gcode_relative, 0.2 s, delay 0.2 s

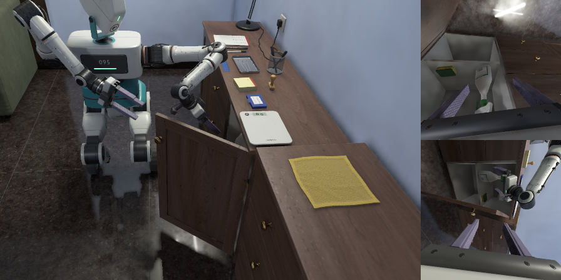R 396 148 357, 39 83 -40, 14 38 92, 70. L 338 485 232, -15 61 -78, -97 -24 0, 128. Camera 1595 228 1156, -76 16 -62, 15 99 7

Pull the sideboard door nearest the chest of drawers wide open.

T1 G91 G1 X-0.1 Y0.0 Z-15.5
T2 G91 G1 X0.1 Y-0.1 Z-15.4
